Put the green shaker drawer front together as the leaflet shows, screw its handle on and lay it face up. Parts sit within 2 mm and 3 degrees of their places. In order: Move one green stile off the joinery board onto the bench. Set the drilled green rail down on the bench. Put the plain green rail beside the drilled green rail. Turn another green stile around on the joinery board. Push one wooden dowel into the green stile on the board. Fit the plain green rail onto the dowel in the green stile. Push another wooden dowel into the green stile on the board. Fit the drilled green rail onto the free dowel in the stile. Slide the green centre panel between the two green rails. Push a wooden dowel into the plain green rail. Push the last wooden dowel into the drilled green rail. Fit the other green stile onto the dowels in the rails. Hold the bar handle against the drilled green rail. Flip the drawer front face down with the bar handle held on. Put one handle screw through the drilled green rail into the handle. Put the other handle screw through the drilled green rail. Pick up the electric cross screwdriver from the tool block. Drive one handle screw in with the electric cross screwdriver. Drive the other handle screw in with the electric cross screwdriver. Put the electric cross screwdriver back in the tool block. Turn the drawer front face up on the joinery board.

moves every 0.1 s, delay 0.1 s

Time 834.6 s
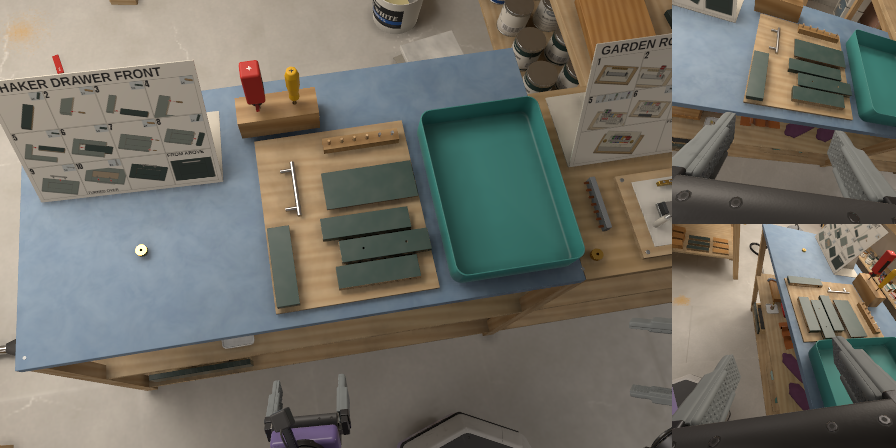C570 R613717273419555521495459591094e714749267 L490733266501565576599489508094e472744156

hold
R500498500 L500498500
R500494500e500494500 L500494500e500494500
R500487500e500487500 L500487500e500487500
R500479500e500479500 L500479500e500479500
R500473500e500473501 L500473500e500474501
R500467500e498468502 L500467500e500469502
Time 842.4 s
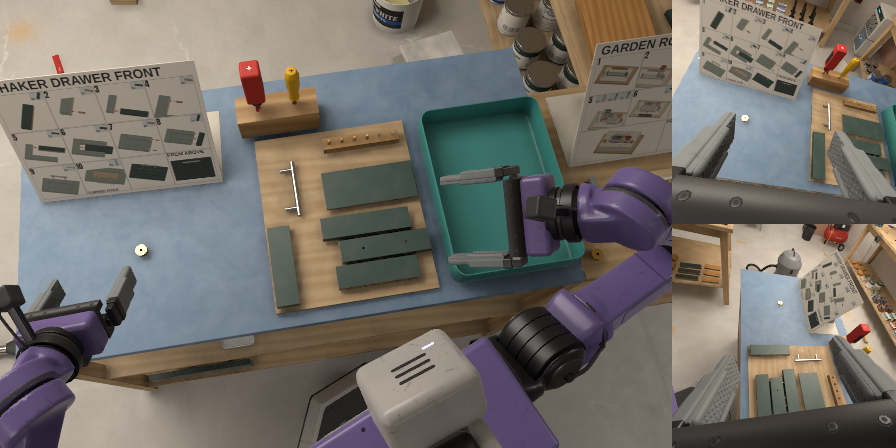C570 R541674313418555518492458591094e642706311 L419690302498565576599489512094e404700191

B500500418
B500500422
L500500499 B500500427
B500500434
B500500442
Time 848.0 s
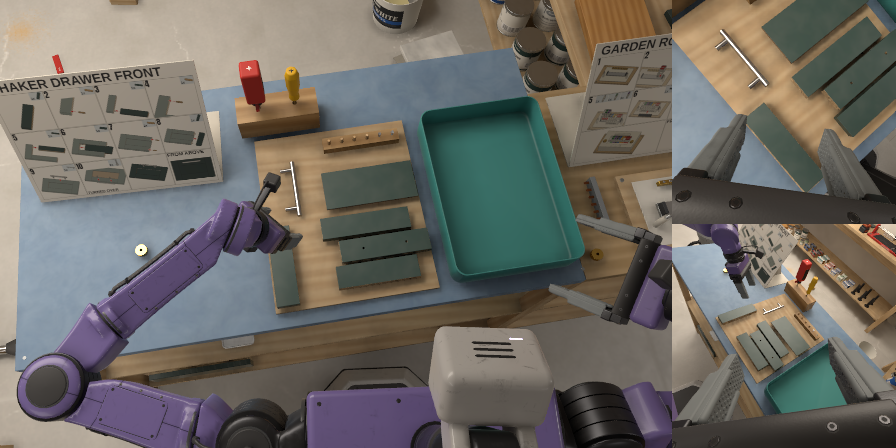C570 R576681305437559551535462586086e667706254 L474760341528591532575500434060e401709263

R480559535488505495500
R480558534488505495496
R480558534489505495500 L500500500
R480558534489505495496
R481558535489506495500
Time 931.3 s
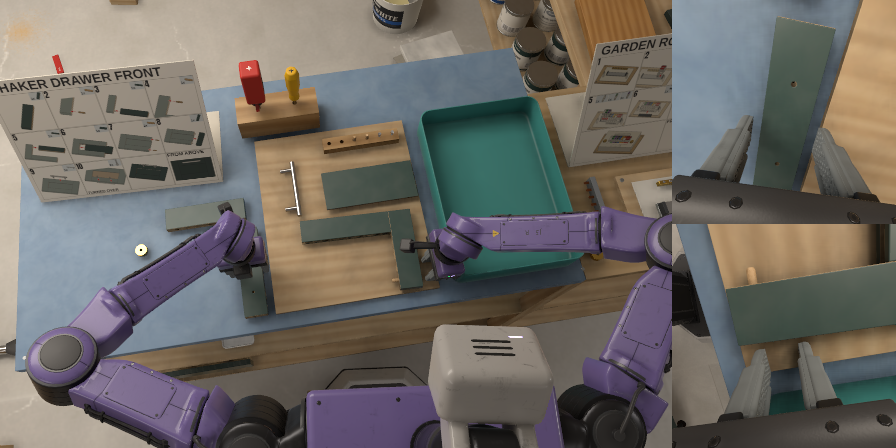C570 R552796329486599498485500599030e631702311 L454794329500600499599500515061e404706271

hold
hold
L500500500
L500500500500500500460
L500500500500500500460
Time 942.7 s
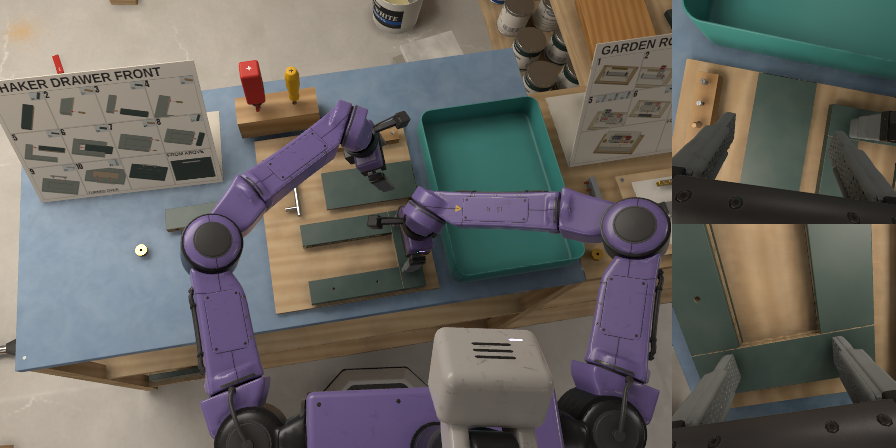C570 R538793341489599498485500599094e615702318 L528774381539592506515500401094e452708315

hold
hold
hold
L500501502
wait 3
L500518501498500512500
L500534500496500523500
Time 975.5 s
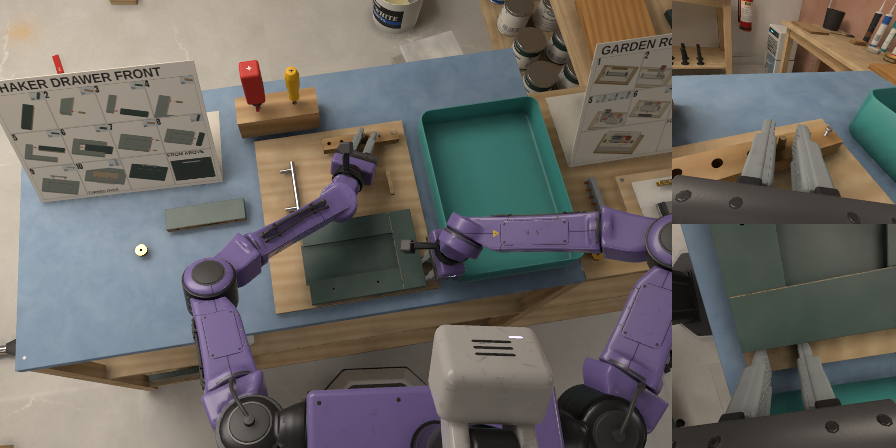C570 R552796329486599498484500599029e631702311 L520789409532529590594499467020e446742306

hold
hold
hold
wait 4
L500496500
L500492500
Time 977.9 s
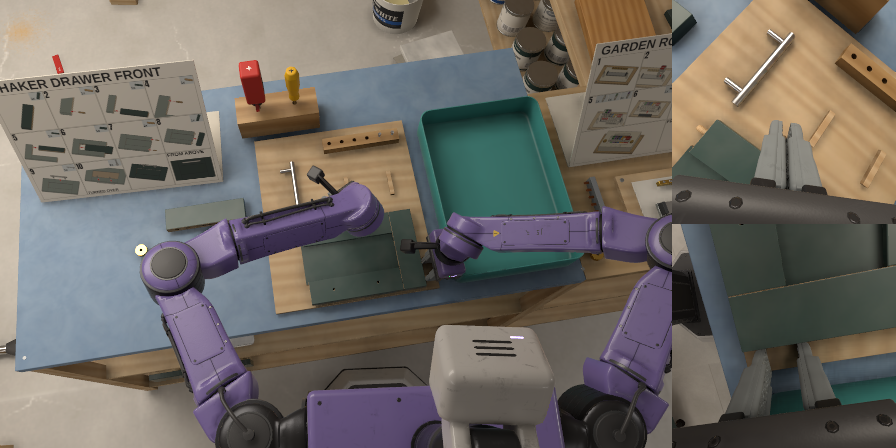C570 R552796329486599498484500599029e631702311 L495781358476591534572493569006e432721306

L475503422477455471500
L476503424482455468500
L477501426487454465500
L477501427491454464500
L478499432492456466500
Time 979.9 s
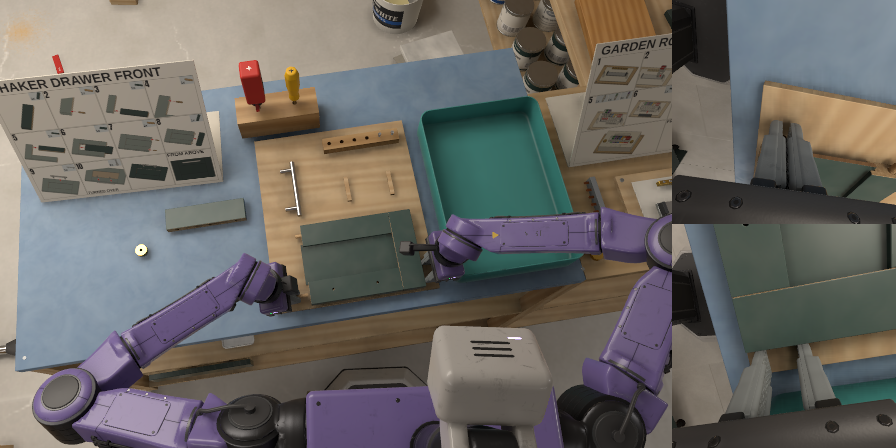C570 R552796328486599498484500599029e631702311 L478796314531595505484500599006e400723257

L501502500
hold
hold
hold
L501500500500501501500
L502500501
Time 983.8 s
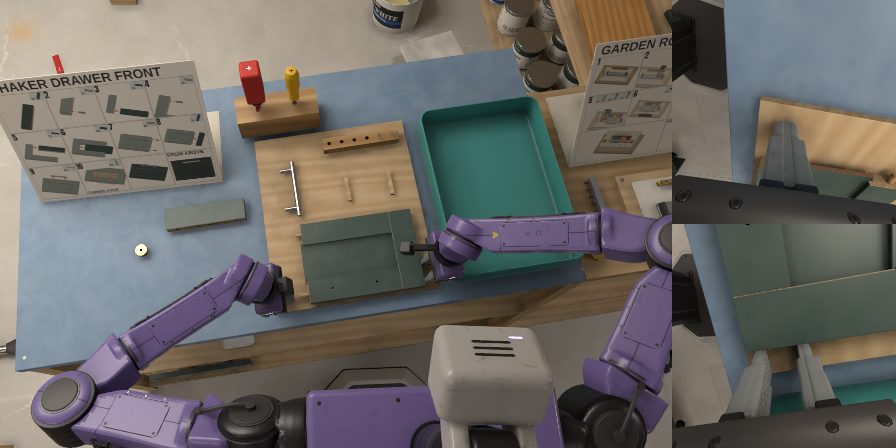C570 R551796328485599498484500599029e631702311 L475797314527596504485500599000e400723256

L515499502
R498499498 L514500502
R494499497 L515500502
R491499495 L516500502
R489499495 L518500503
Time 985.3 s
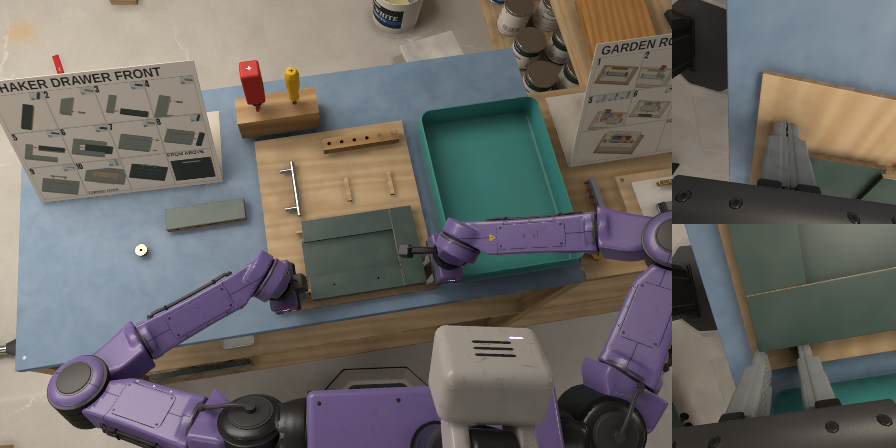C570 R552796327488599498485500599029e630701311 L481797315523597504484500599000e402728262

R497499503 L491498497
L490488497
L490475498500501500507
R502500500 L492460501500505501500
R504500502500500500513 L490453506501512502525
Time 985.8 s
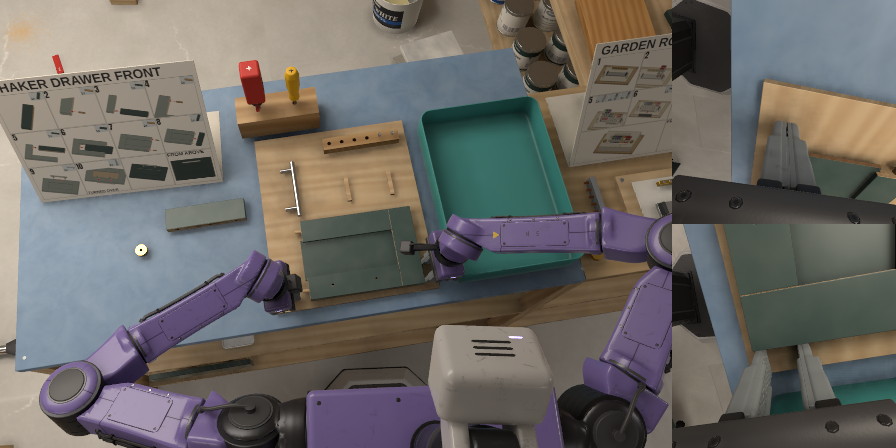C570 R551796328485599498484500599029e631702311 L477792314523597504484500599004e401723259

R503500510 L485462513501527504500
R501500520500500500517 L478478521502541506521
R498500529 L473492527502553507500
R496500535500500500513 L470499531503557508518e507509523
R495500534 L469500532504559507500
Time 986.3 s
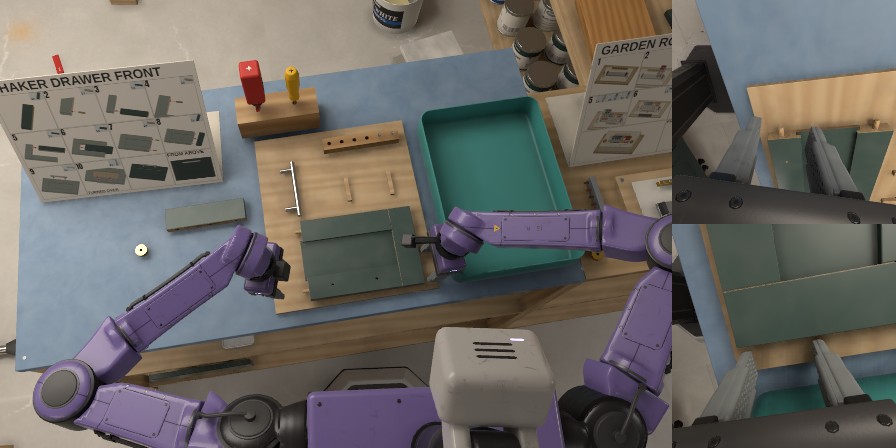C570 R552796333485599498484500599057e631702311 L471780320518598498523498597046e401722262

R495500530 L469500532505559507500
R495500520 L469500533507560506500
R495500510 L470500534508560505500
L470500534509560503500
L470500534509559502500
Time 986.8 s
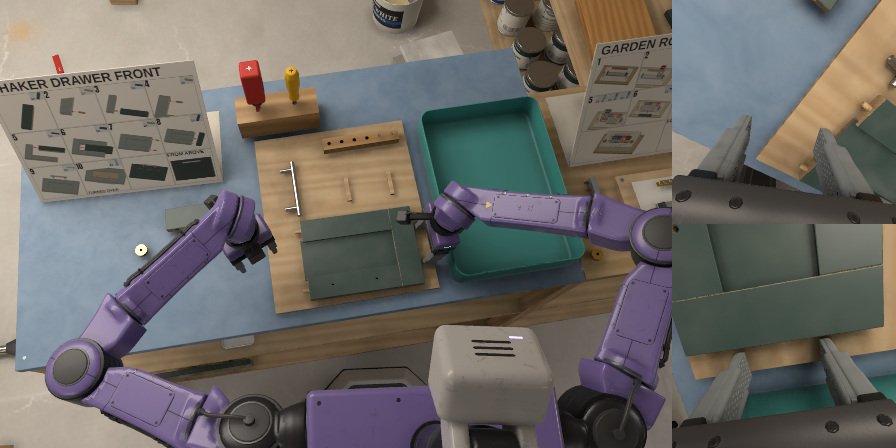C570 R550796344485599498484500599070e626703314 L457780335505600496592497538064e404722270

L471500534510559501500
L472500534510559500500e500500500
L473500534509559498500
L473500534509559497500
L473500534508559495500
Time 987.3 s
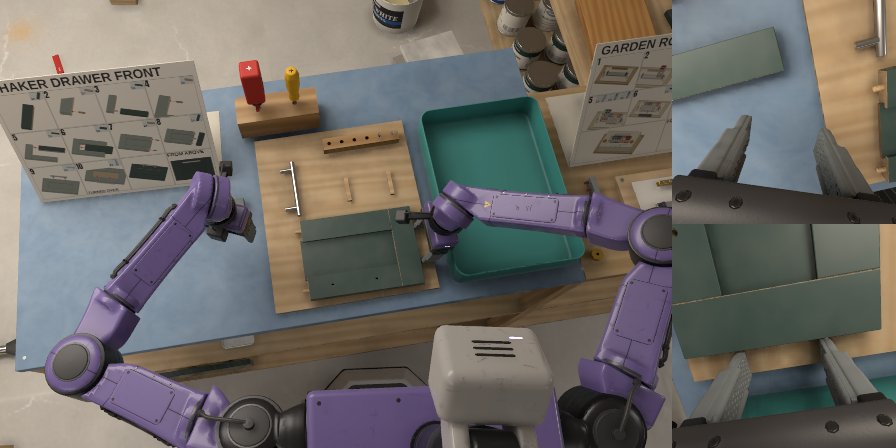C570 R550796344485599498484500599070e626703314 L447781348505600505593497464064e404721271

L473500533508560494500
L474499532507560493500
L476499529506557494500
L483499521505541495500
hold
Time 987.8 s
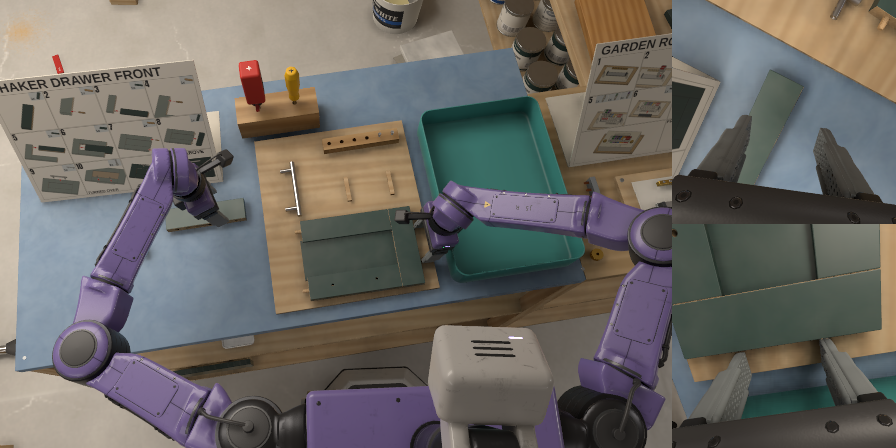C570 R550796344485599498484500599070e626703314 L435781362520598504527498404064e408721279

L497500503
hold
L500499500
hold
hold
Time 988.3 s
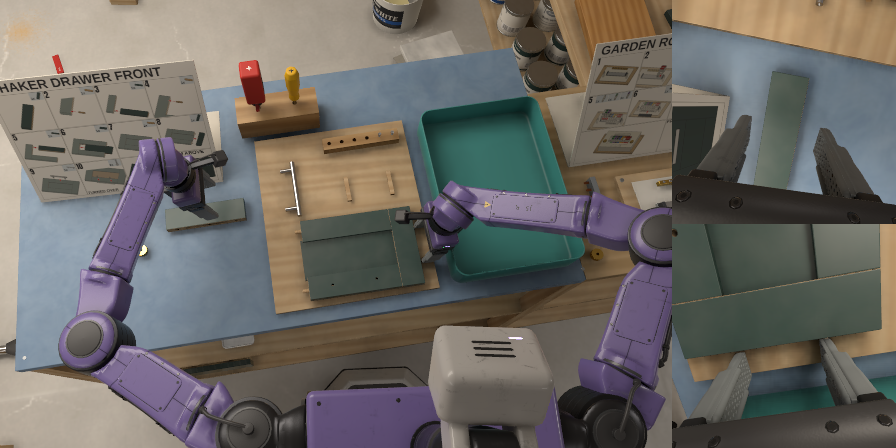C570 R550796344485599498484500599070e626703314 L433780364522598503515500401064e408721280

hold
L499515499
L498528498500500500497e502513501
L498537498
L498535499
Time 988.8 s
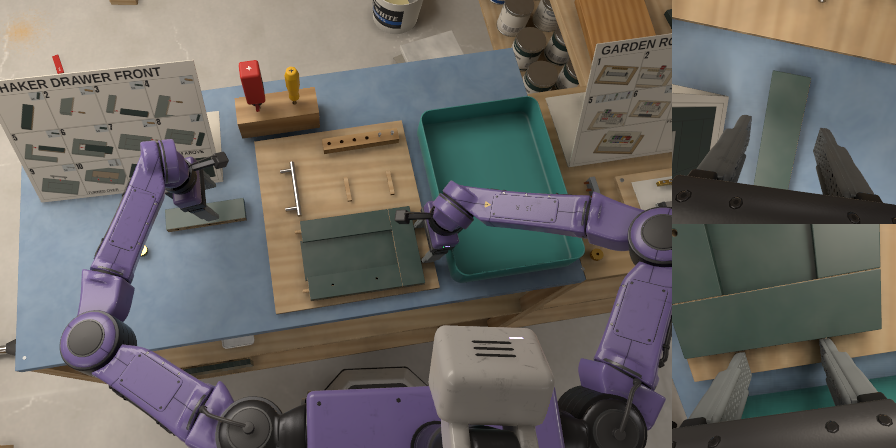C570 R550796344485599498484500599070e626703314 L433784364522598503515500401061e408722280

L499529499
L500523499
L501515499
hold
hold
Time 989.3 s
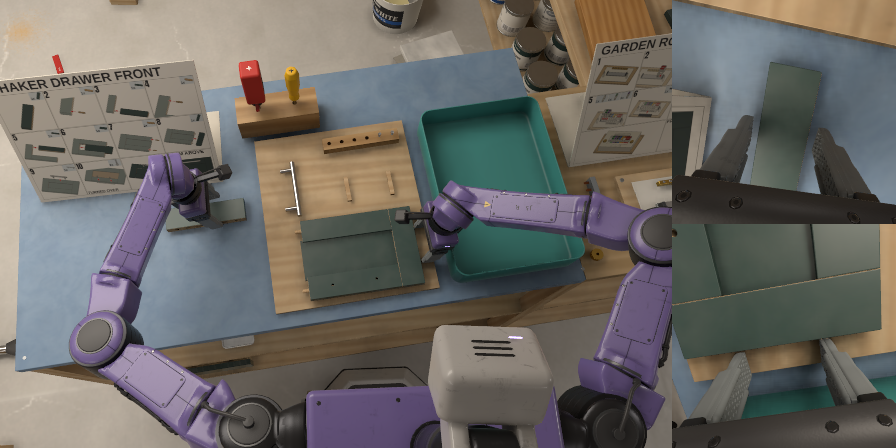C570 R550796344485599498484500599070e626703314 L433796364522598503515500401061e409727280

hold
L500500500500501501460
L500499500500501501460
L500500500500500500460
L500500500500500500490
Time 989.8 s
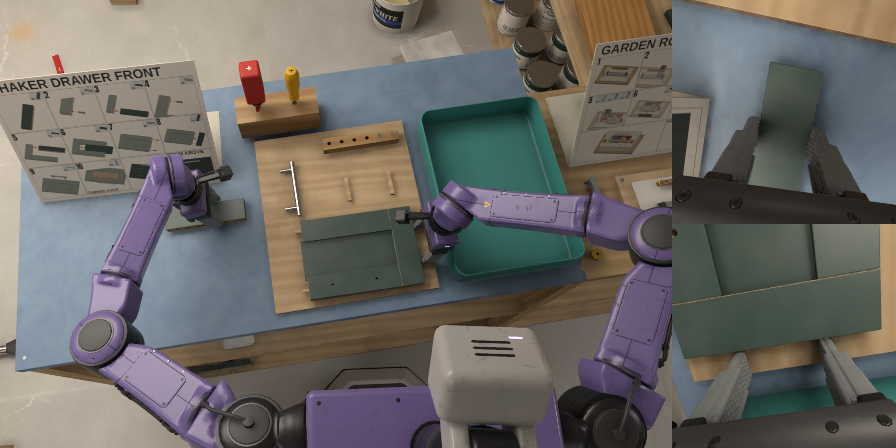C570 R550796344485599498484500599070e626703314 L433797364521598503515500401049e409727281

L500500500500500500490
L500499500500500500490
hold
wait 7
L501478498500498500500
L505459496500493500500
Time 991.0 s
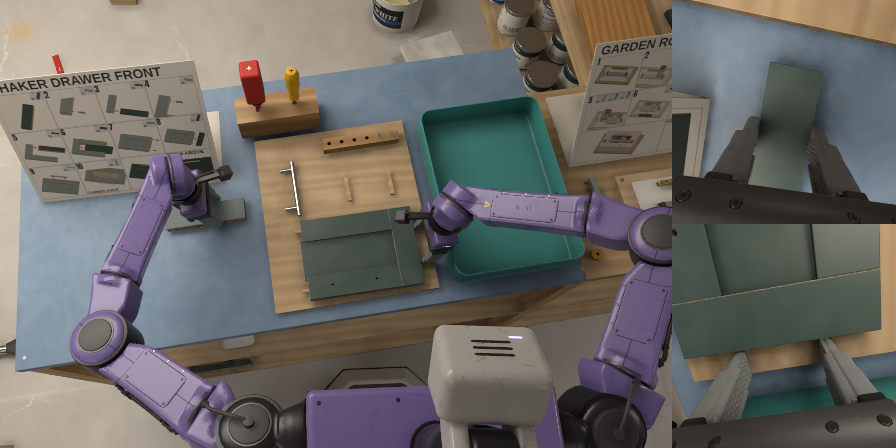C570 R550796344485599498484500599070e626703314 L433796364522598503515500401049e409726280

L517455489500479501500
L532469480499464500500
L544486472499451500500
L550494469499444500500
L552498467500440500500e494503483
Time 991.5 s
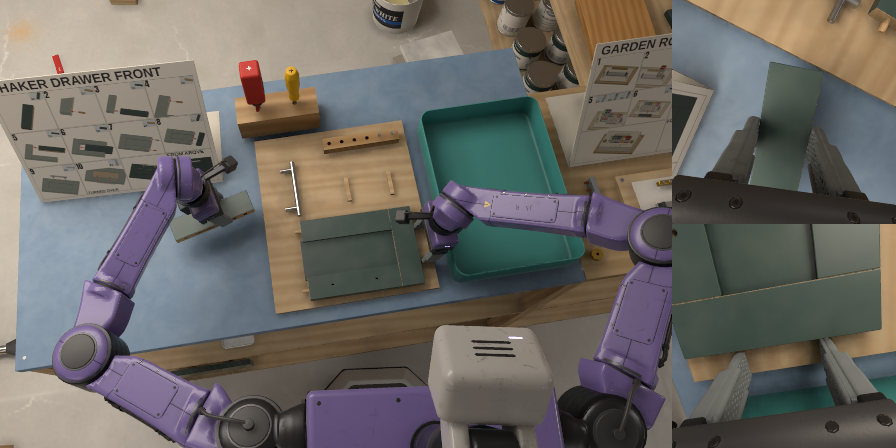C570 R550796344485599498484500599070e626703314 L441784359519598510547500412049e405722274

L552499466500439499500
R500500500 L552499465500438499500
L550501466499440499500
L543511471499449499500
L533524478499461500500
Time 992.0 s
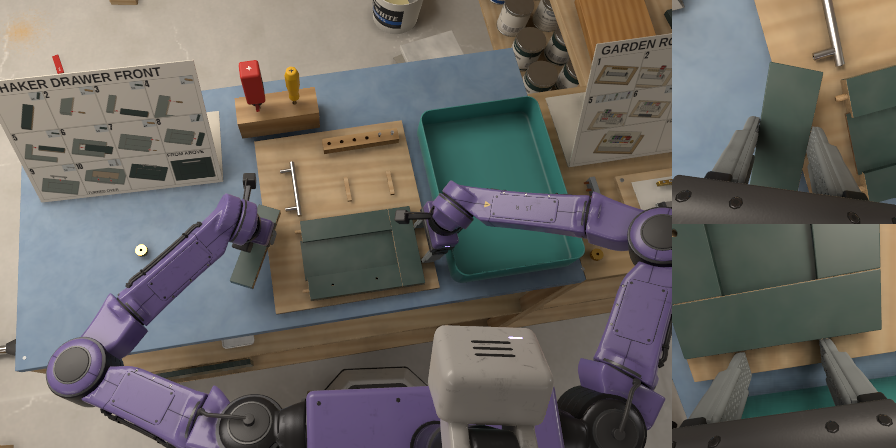C570 R550796344485599498484500599070e626703314 L464784343504598521599499486049e405724272

L521529487500476500500
L513527494
L506517499
hold
hold
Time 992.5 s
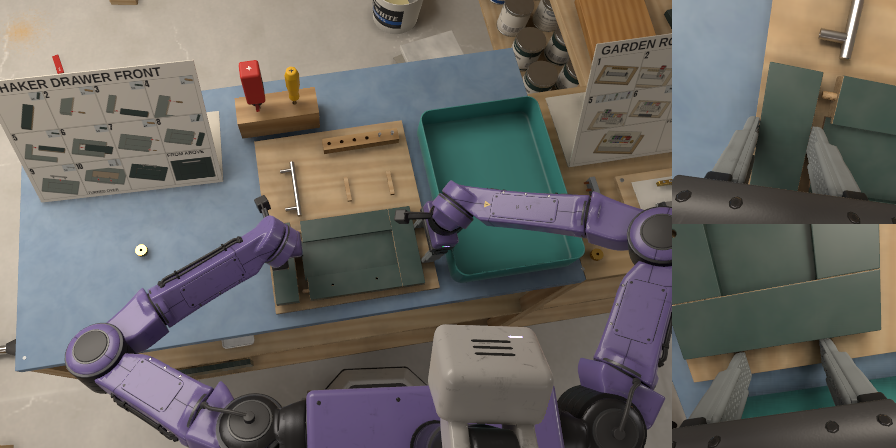C570 R550796344485599498484500599070e626703314 L472793339498598521599499514049e407729276

hold
R499500499500501500500 L502501501
R498500498500502500500 L503502502499501501500e503505504
L503502502e503505504
L503501502e502504503
L505501501e503504504
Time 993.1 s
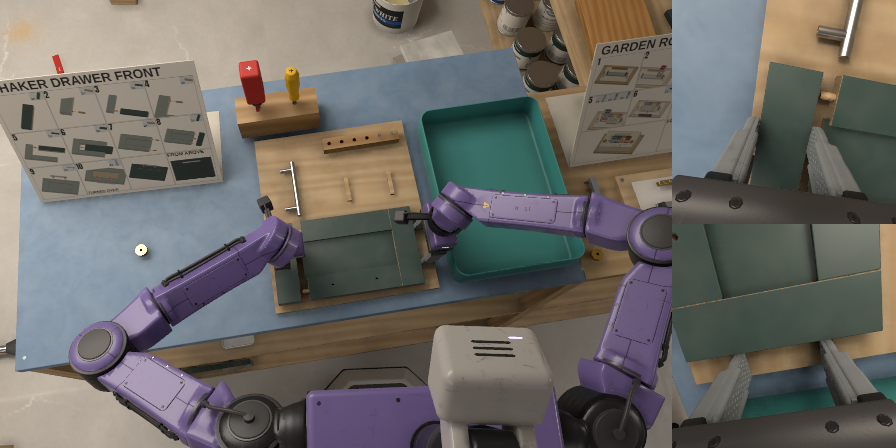C570 R549796344485599498486500599070e626703314 L473794339497598521599500513049e408730277

L508501501
L510501501
L511500501
L509500501
hold
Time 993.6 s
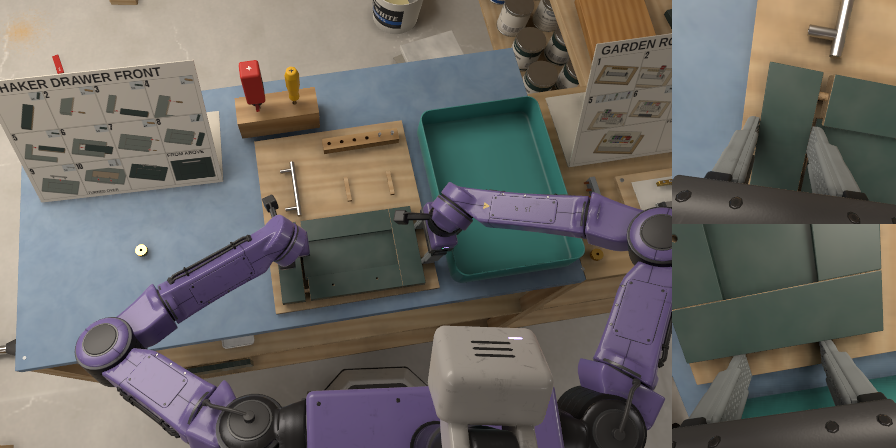C570 R550796344486599498486500599070e626703314 L475794340496598521599501513049e410732279

R497499499
hold
hold
L503500500
L501500500500500499510
L501500500500500499509
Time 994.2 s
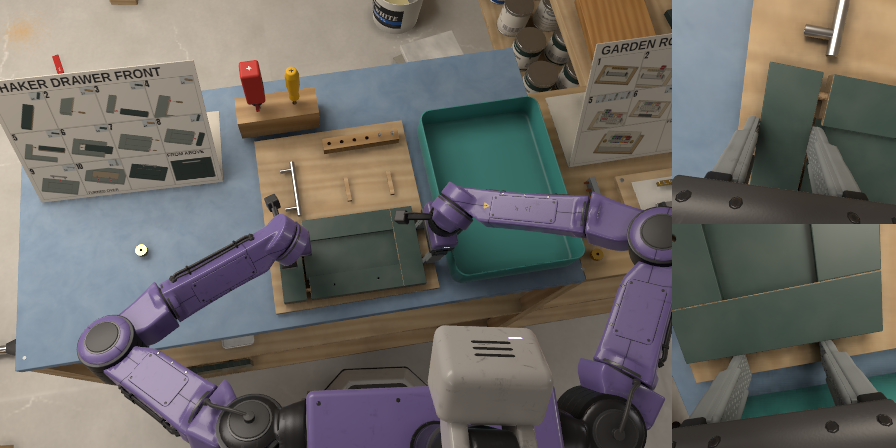C570 R549796344486599498486500599070e625703314 L476794340497598521599500513059e410732279

hold
hold
L500498500
L499490499
L496481497
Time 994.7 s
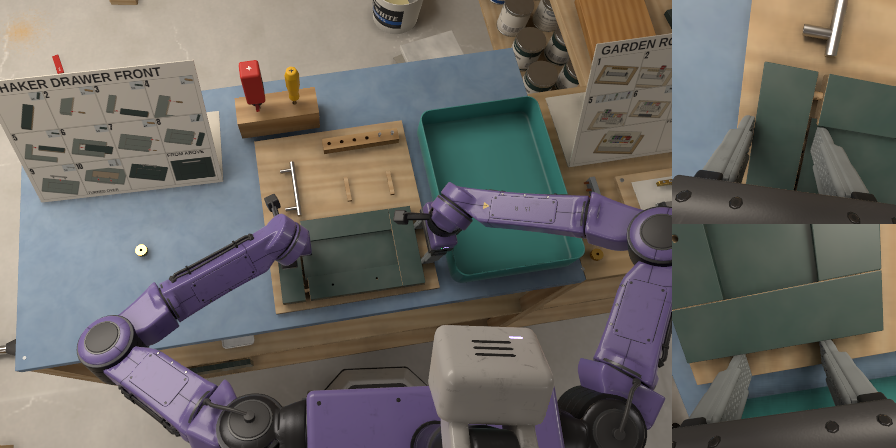C570 R549796344485599498486500599070e625703314 L476794340497598520599500513058e410731279

L479482487498500499500
L464490477497500499460
L465499477497500499460
L478503485498500499460
L493502495499500499482
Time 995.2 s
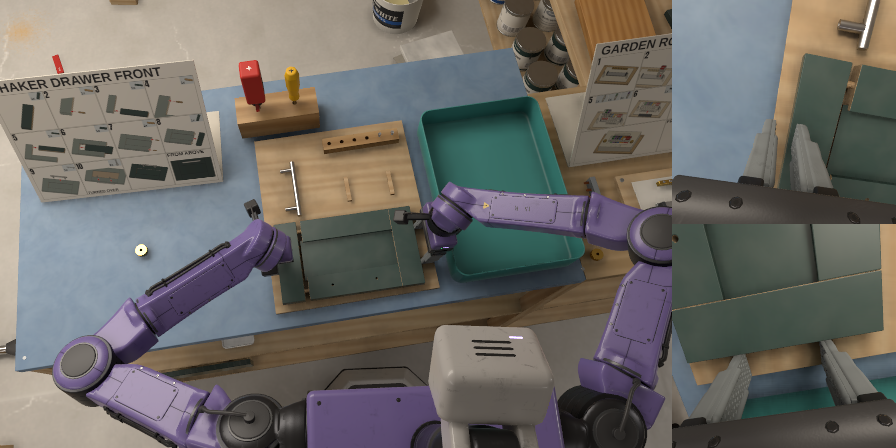C570 R549796344485599498486500599070e626703314 L465790333498598518599499513000e404725269

L500504500
L502513501
L502523500
L504522500
L507513501
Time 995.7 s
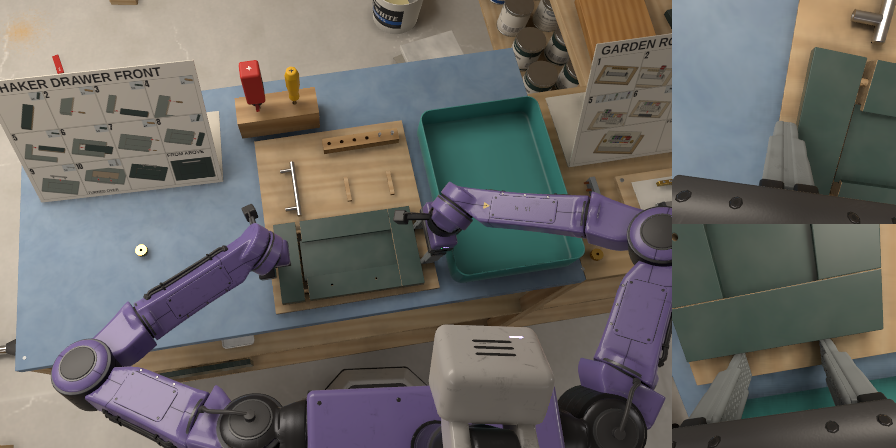C570 R549796344485599498486500599070e625703314 L466794333499598517599499513000e404726269

L511504501
R500500500 L513501502
R496500498 L516500502500501500500
R491499496 L518500502
R483499493 L521500502
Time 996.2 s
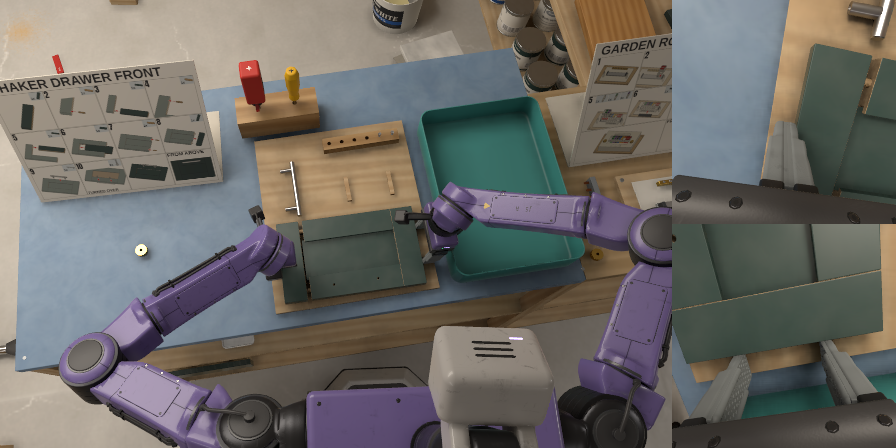C570 R550796344486599498487500599070e626703314 L468796334497598517599500514000e406728272

R477499492 L525500503e510511515
R476498492 L525500502
R500500500500500500500 L500500500500500500500
hold
hold
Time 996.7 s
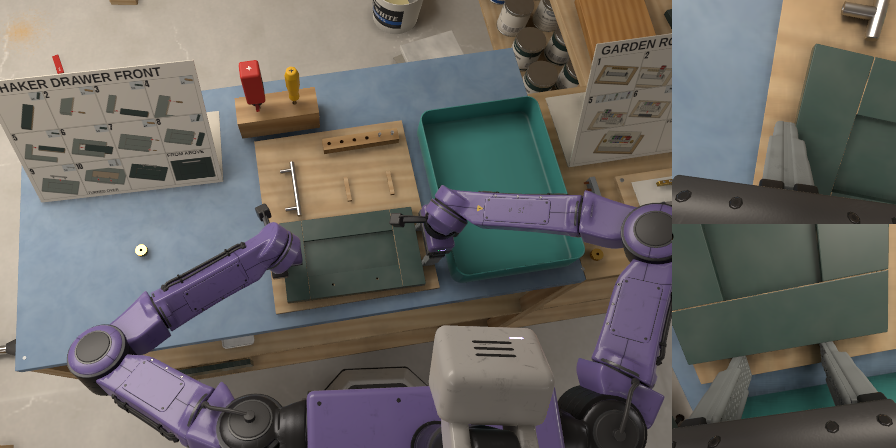C570 R550796343491600499487500599070e623702315 L470796334493598517599504515000e407730275

R500501500
hold
R499500501500500502500 L501500500500500498500
R498499502500499504500 L504501500500501497500
R497498503500499505500 L504501500501502496500
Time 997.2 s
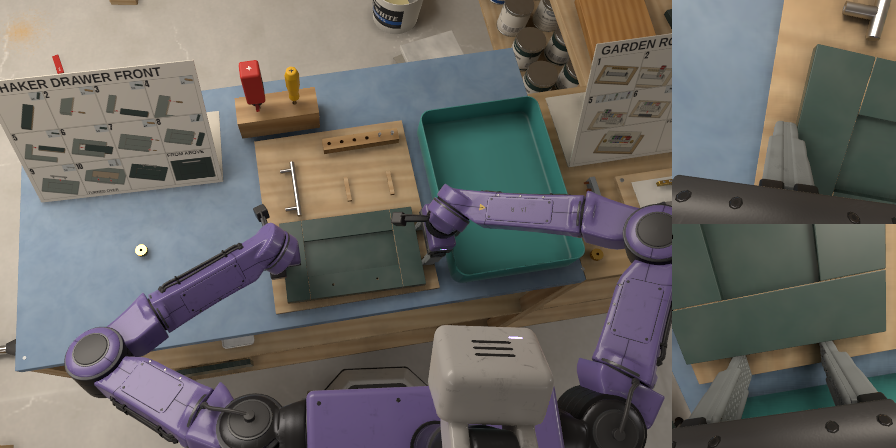C570 R550797343488599498487500599070e624703315 L469796334496599517599502515000e407729274

L499501499
R499498502500499503500 L494495498
R502499501 L492483498500500499500
R506495501 L491467500
R507483500 L495453502501500500500
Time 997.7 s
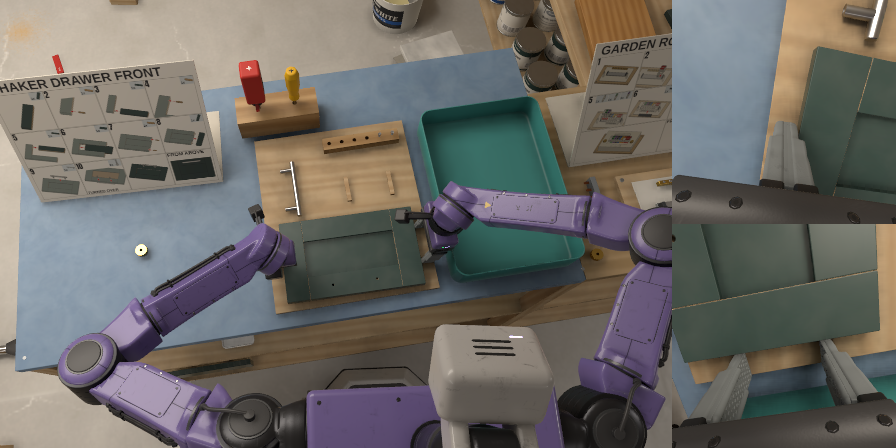C570 R550796344484599498486500599070e627703314 L468792334499598517599499513000e405727271

R506467500 L501450513503500500510
R504450500 L509463534509500501500
R502438500 L516479556514499502517
R500431501499500500500 L520492571517498503500
R492436497499500502500 L522496577519498503509e528516544
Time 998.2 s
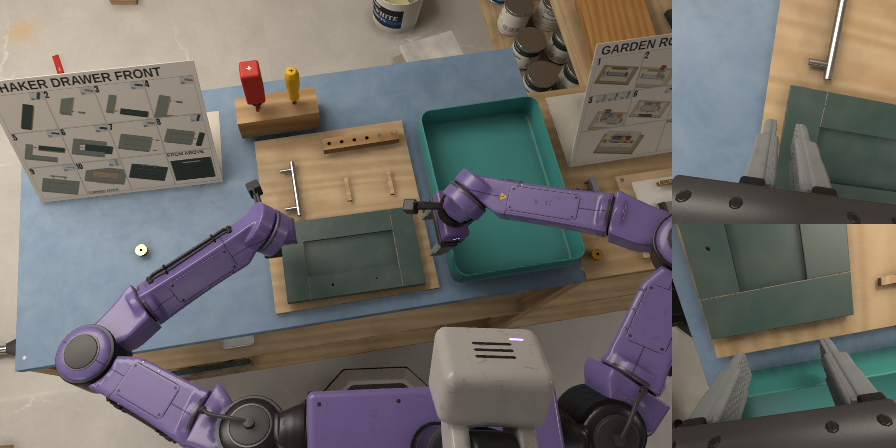C570 R552776344484599499486499599070e631694309 L471778349497595530599498514017e408725279

R475450489498500507500 L523497578520498503500e531517542
R456468479498500512497 L521498568518499503500
R440484472497500516500 L514499545513499502500
R431492469497500518500
R427496467496500520500 L502500506
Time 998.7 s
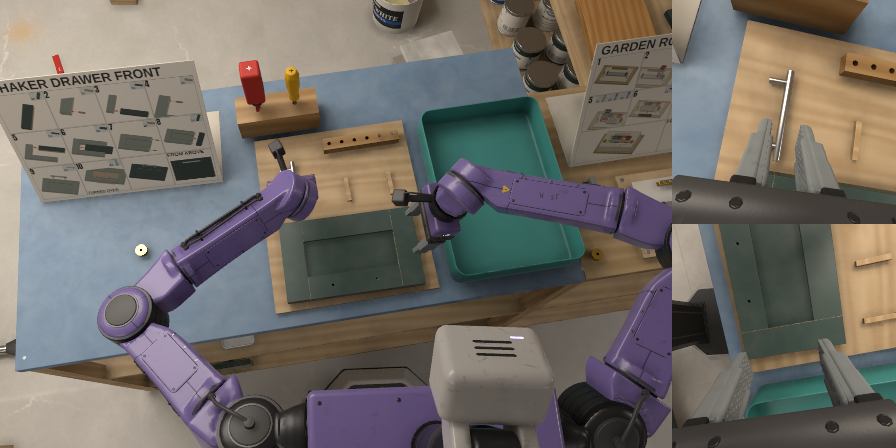C570 R535762337469595496486500599067e628692310 L479777373494587549599499516026e418730292

R434496470497501519500
R456498480
R479499490
R494500497499500503500
R499500499
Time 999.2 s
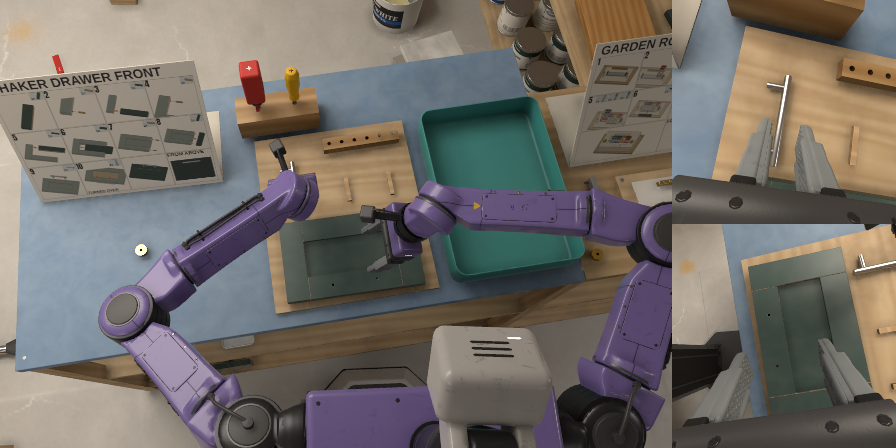C570 R517762329454589494487500599067e623697314 L479778373494587549599498516026e418730292

hold
hold
hold
hold
L499518506500500501497
L499534511500500501496
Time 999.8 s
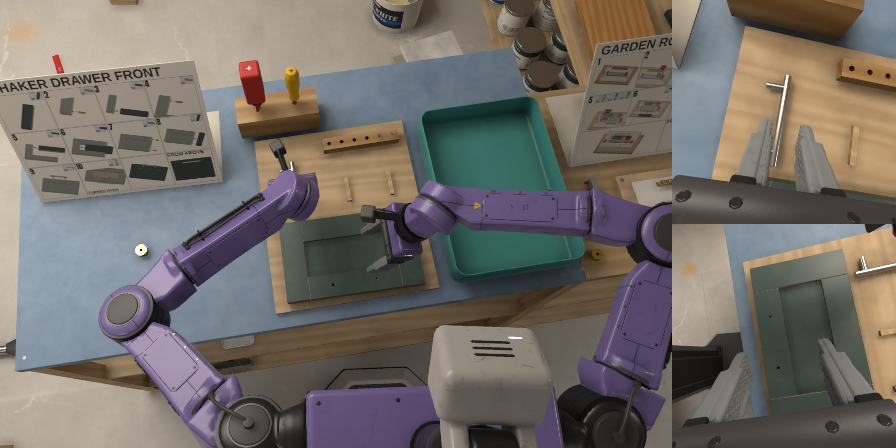C570 R517761329453588493487500599067e623697314 L479778373494587550599498516026e418730292

L498545515
L498542515500500501500
L498534513
L499525510
hold
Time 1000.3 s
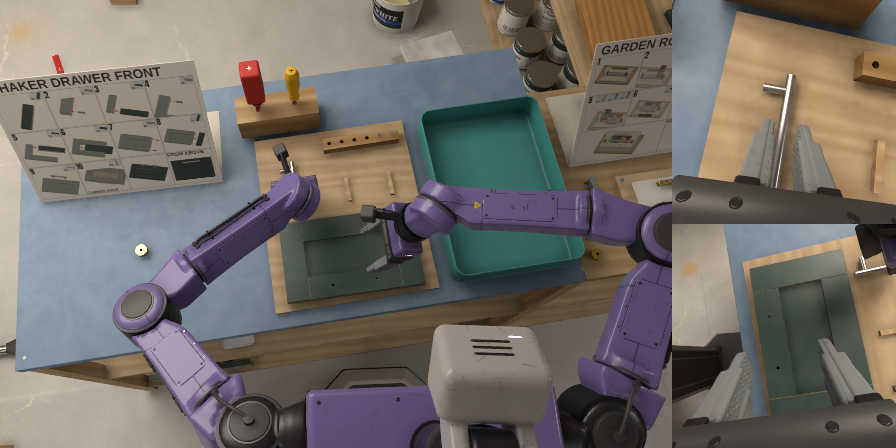C570 R517762329453588493487500599067e623697314 L478793378492587549599500516022e423736294

L500506503
hold
hold
hold
L500500500500500500478
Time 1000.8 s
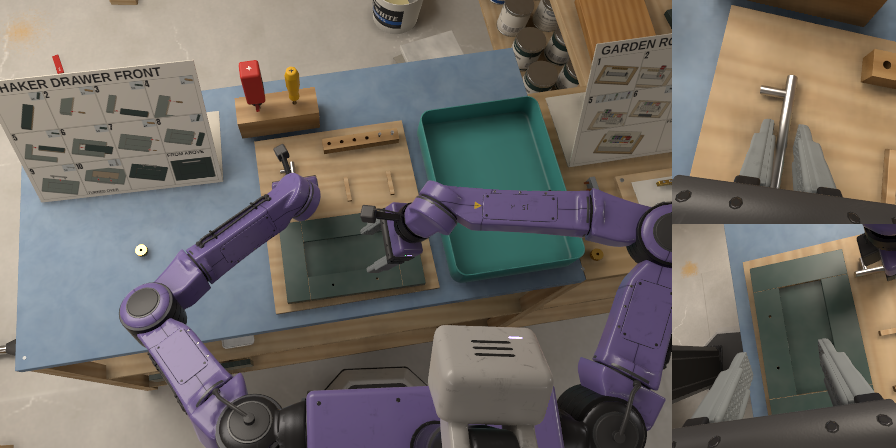C570 R517761329453588493487500599067e623697314 L478796380492587549599500516022e423737294

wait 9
L500501500
hold
hold
L497488504500490500500
L494478509500478501500e512494514
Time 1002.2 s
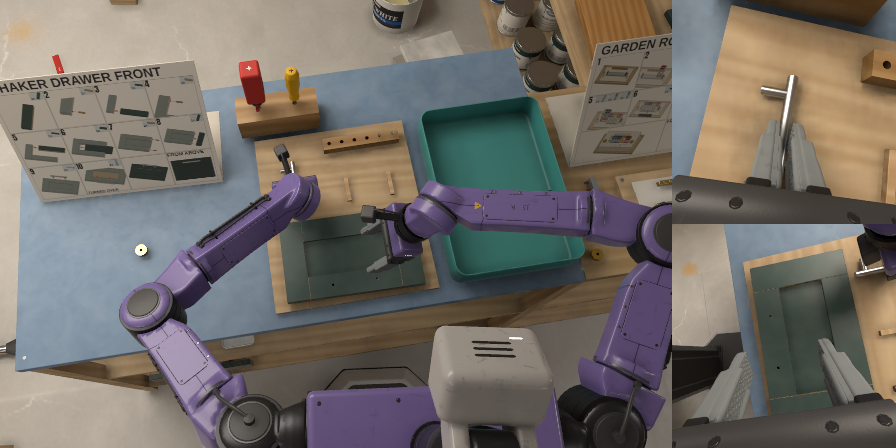C570 R517761329453588494487500599067e623697314 L478796380492587549599500516011e423737294

L490476517501462501500e525492525
L489485520500451501500e539495533
L488495522501445501500
L489501521501446502500
L493511515501460502500
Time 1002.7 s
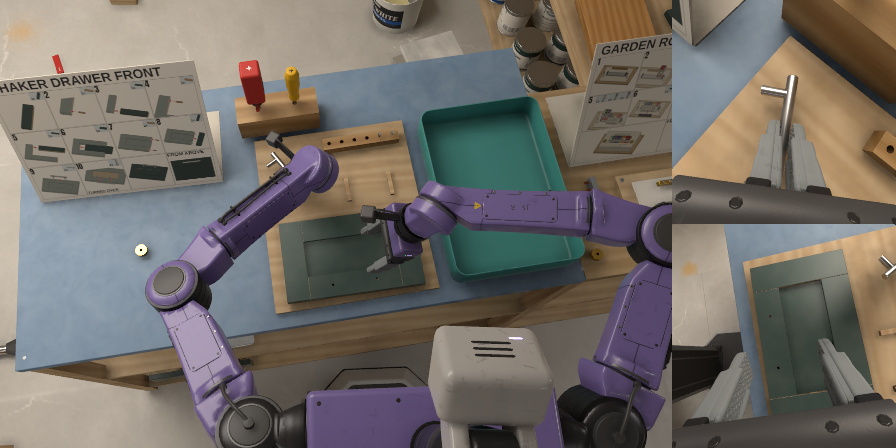C570 R517762329453588494487500599067e623697314 L473790388463586534568501573011e438734306

L497519508501476501500
L499519502
hold
hold
hold
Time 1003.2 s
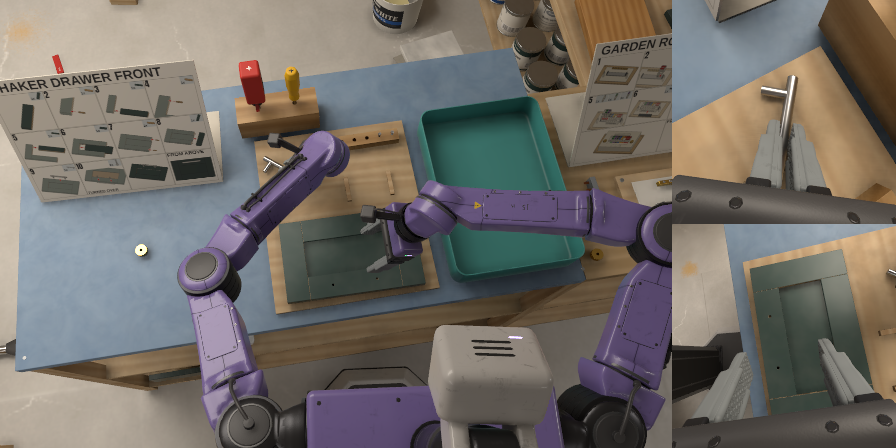C570 R517761329453588494487500599067e623697314 L472796390456586526552500586011e446736309

hold
L500501500500500500511
hold
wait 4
L500498499
L500490499
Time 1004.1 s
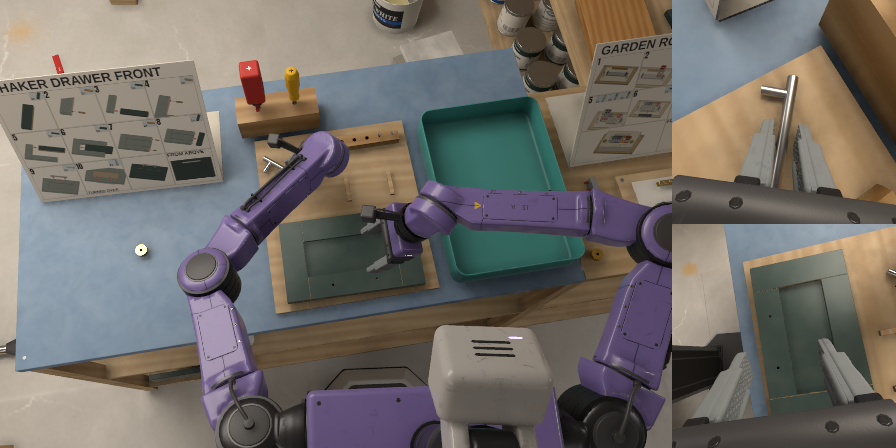C570 R517761329453588493487500599067e623697314 L472796390456586526552500586022e446736309

L500479498
L501467492
L502459484
L503454475
L504454471
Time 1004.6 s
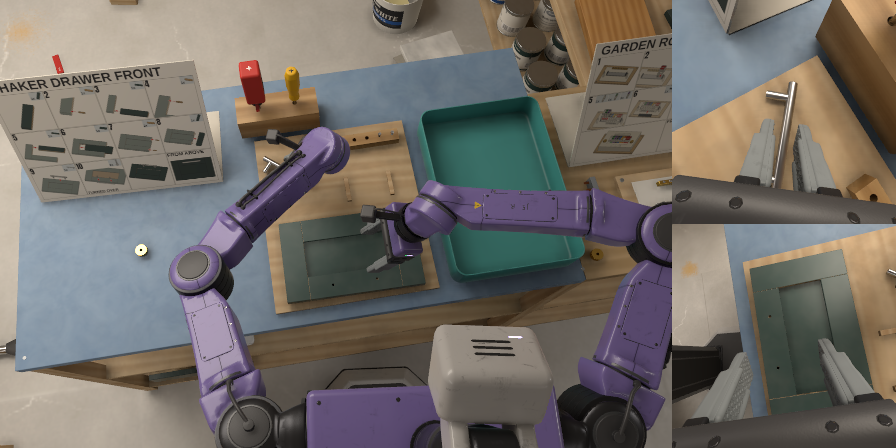C570 R517762329453588493487501599067e623697314 L472785387456586527552500586022e440730309

L503466477
hold
L500494496
hold
hold
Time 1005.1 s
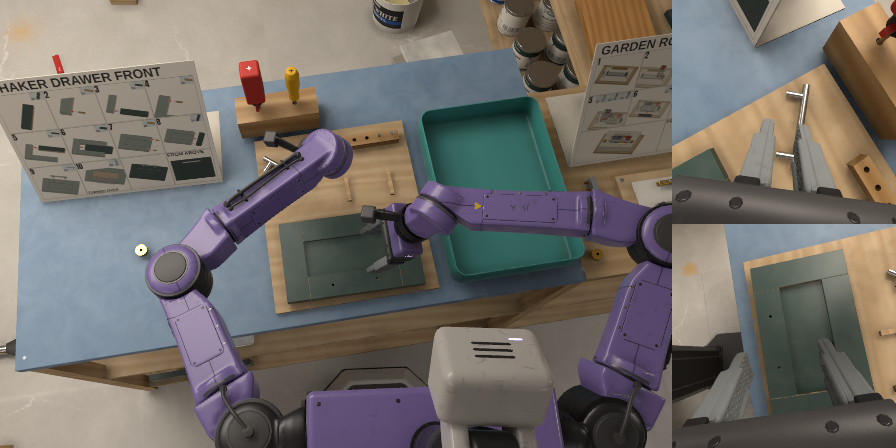C570 R517761329453588493487500599067e623697314 L473775380456586526552500586022e436725308

hold
B498500504
B493500517
B486500536
L498499497 B480499554
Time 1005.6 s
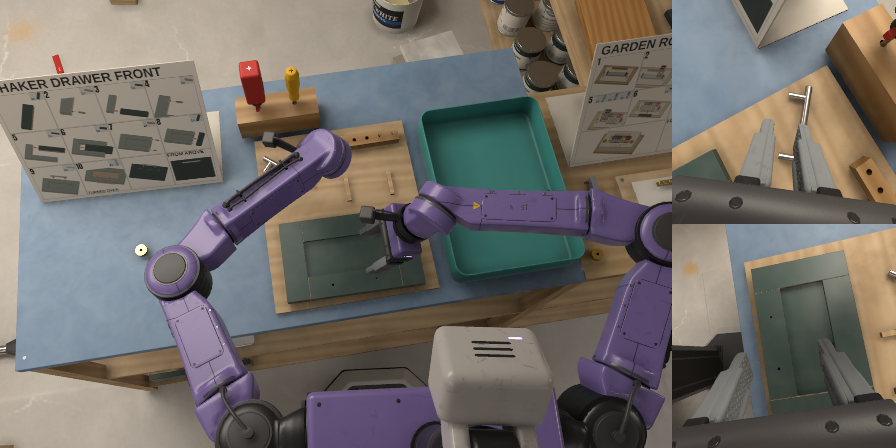C570 R515762328453588492484501599067e620697315 L470775377455586525549501587022e433725301

R497499497 L497499496500500500500 B476499565
R497499497 L497499496 B474498570
B474498567
B477499559
B482499544
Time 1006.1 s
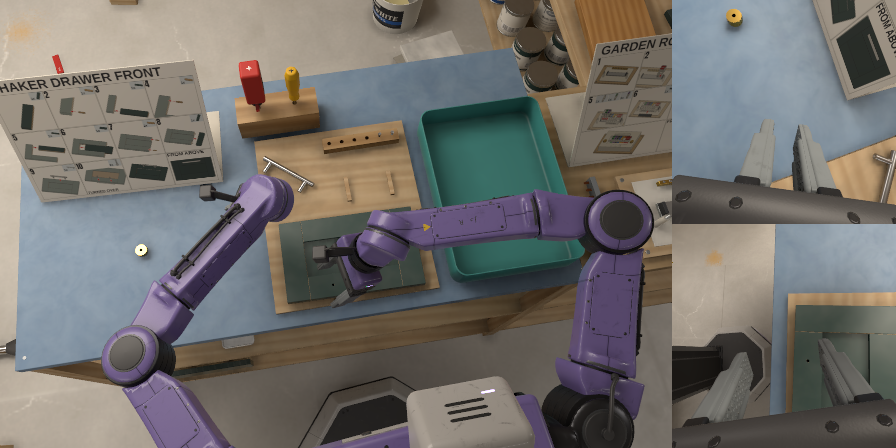C570 R494762308457588482463500593067e599697320 L439775346451586514528501596022e421725264

R502500502 L502500502 B489500527
hold
R502501503 L502501504
hold
R501500501
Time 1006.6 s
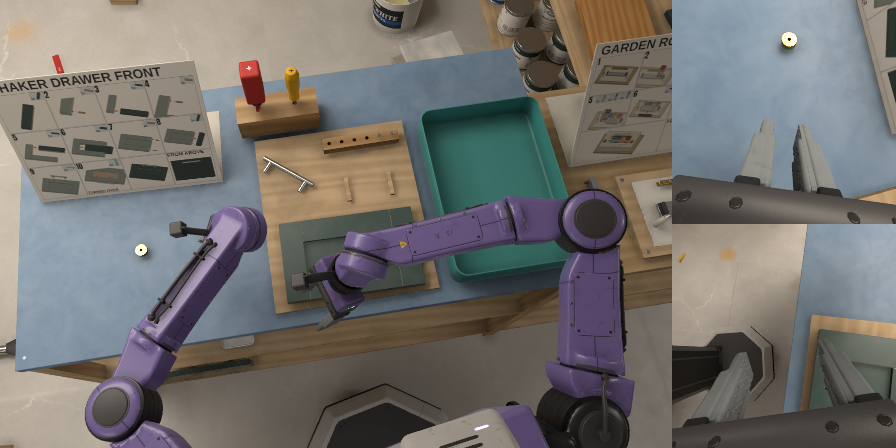C570 R490761302458588479457500590067e595697321 L432775336450586511522501598022e420725256

hold
hold
hold
hold
hold
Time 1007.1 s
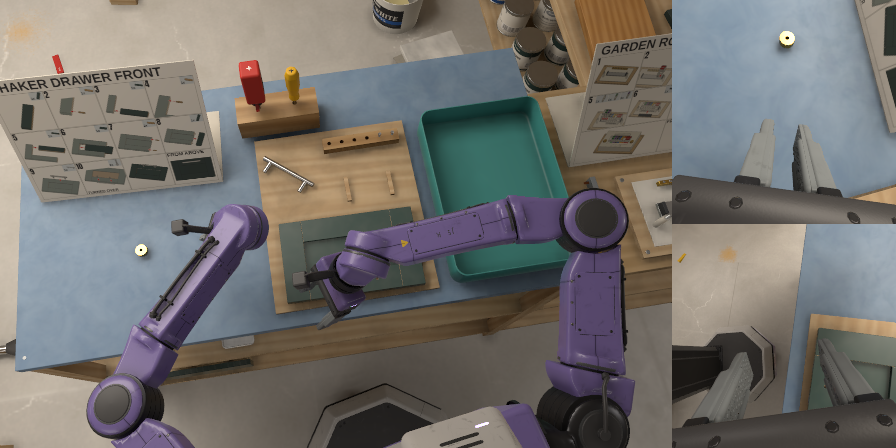C570 R490761302458588479457500590067e596697321 L433775336450586511522501598022e420725257

hold
hold
R518506513500504500500 L515493490501518501517
R537513528500509499500 L530487481502536501535
R553518540500513499500 L543482472503551502500
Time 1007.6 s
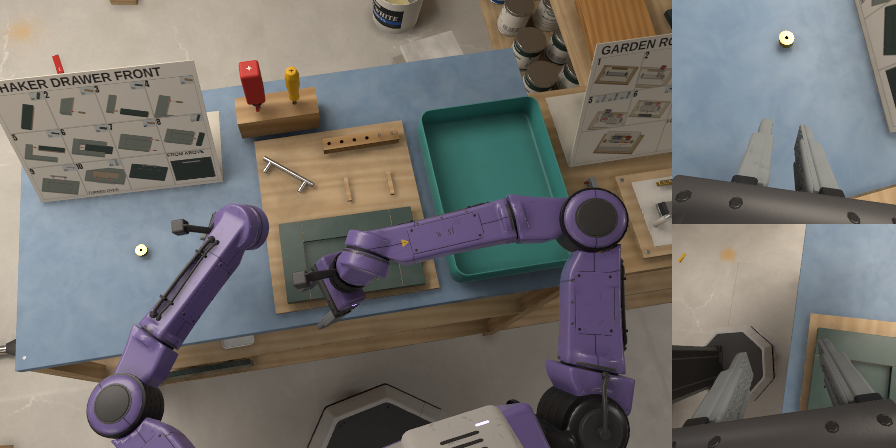C570 R492762304457588480458501591067e601698320 L434774335451586515530501595053e417724253

R558519542501514499500 L549479468503555502517
R558519542501514499500 L550480468504555501500
R557520543501513499500 L549482469504551500516
R557520544500513499500 L546486474507540496500e484507462
R555520542500513498500 L544489478509528491500e489512467
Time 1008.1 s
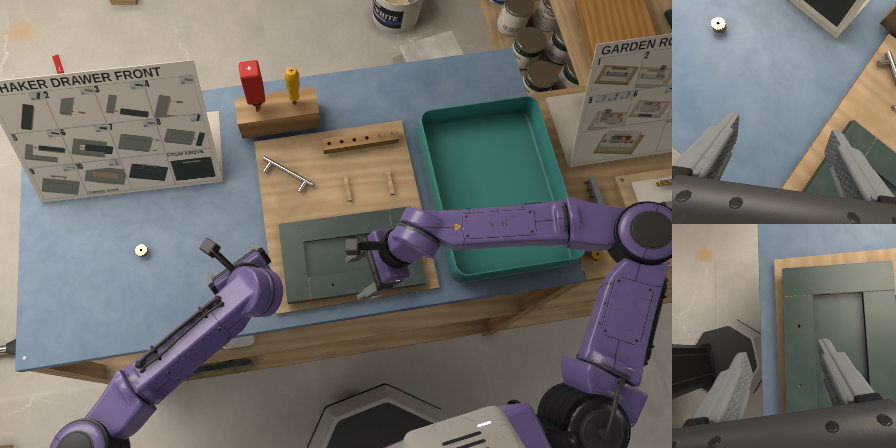C570 R516770321455589489477500597067e623702313 L454766322474583550587498549090e407724236

R541514530 L542492484512515485500
R523508516500506499500 L539495488513506481500
L536497492514497478500
L533499495515491475500
R499500500 L531501497515485472500
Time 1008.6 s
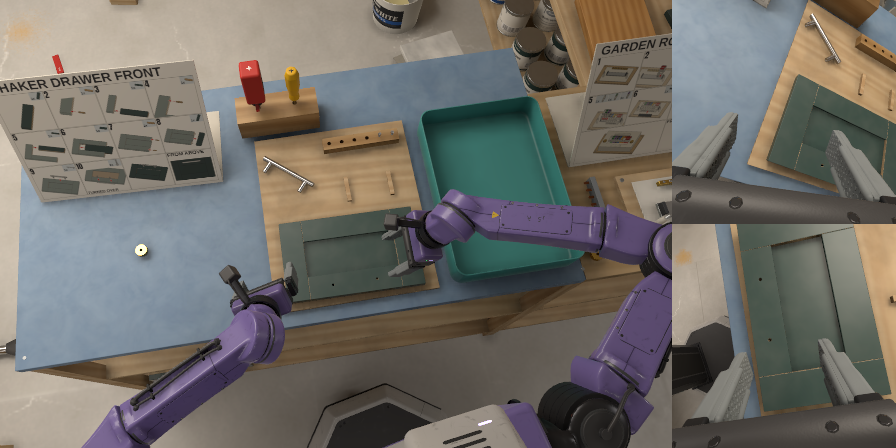C570 R529775330455589494487500599067e631704309 L469763317499576565592475531090e405729228

L531501499516481470500
L530502500515477468500
L529502501515475467500
L527503502515474466500e520543501
L526503502515474466500e526547502
